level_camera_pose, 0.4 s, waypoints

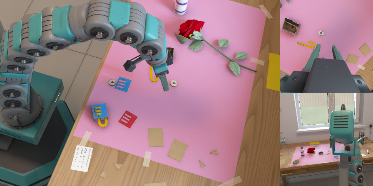R 123 1033 597, 24 97 -1, 27 -8 -96, 38. Camera 1105, 4 88 47, 100 -5 0
R531758399524597499527492404038

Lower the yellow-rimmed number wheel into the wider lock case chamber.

R539759405534594504510501400038
